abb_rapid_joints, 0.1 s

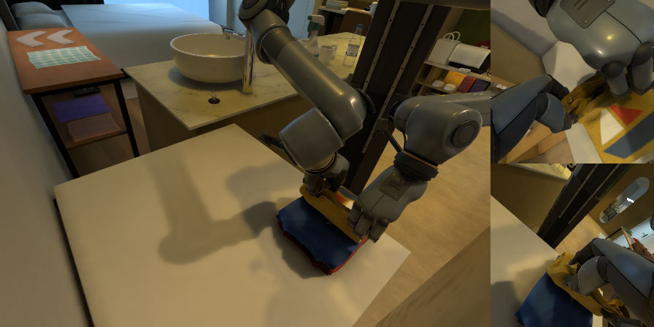R joints 35 26 -53 78 82 -95 -113, 420 -77 882, -5 6 -100, -93 36 7, 5, tips 20 36 123, 25 59 126, 6 57 125, -13 51 121. L joints 11 20 -50 96 7 -63 30, 470 29 880, -14 8 -99, -89 43 16, 3, tips 14 -38 122, 24 -57 124, 6 -58 124, -13 -51 121. Torso joints 845. Base. Camera 856 -75 1274, -71 -30 -64, -43 90 6
T_ROB_R: MoveAbsJ [34.6,25.7,-53.0,78.2,82.3,-95.1,-112.9], vmax, fine, tool0;
T_ROB_R: g_MoveTo 5.4;
T_ROB_R: Set_thumb [20.1,36.4,122.9];
T_ROB_R: Set_index [24.6,59.2,125.7];
T_ROB_R: Set_middle [5.6,57.3,125.0];
T_ROB_R: Set_ring [-12.9,51.3,121.5];
T_ROB_L: MoveAbsJ [10.9,20.3,-50.3,96.3,7.0,-62.8,29.9], vmax, fine, tool0;
T_ROB_L: g_MoveTo 2.8;
T_ROB_L: Set_thumb [13.5,-38.2,122.0];
T_ROB_L: Set_index [24.4,-57.2,124.4];
T_ROB_L: Set_middle [5.6,-57.7,124.5];
T_ROB_L: Set_ring [-13.0,-51.4,121.2];
Set_torso [844.9];
Set_base [0.0,0.0,0.0];

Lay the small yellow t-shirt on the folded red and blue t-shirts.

T_ROB_R: MoveAbsJ [34.9,24.9,-53.3,75.7,81.6,-94.2,-113.9], vmax, fine, tool0;
T_ROB_R: g_MoveTo 0.3;
T_ROB_R: Set_thumb [20.2,62.4,111.6];
T_ROB_R: Set_index [22.6,39.3,117.6];
T_ROB_R: Set_middle [5.6,47.8,120.3];
T_ROB_R: Set_ring [-13.0,49.9,120.9];
T_ROB_L: MoveAbsJ [11.7,19.6,-50.5,93.6,7.2,-61.1,29.7], vmax, fine, tool0;
T_ROB_L: g_MoveTo 0.0;
T_ROB_L: Set_thumb [19.9,-63.0,111.1];
T_ROB_L: Set_index [23.5,-41.1,117.6];
T_ROB_L: Set_middle [5.6,-48.8,120.3];
T_ROB_L: Set_ring [-13.0,-51.3,121.2];
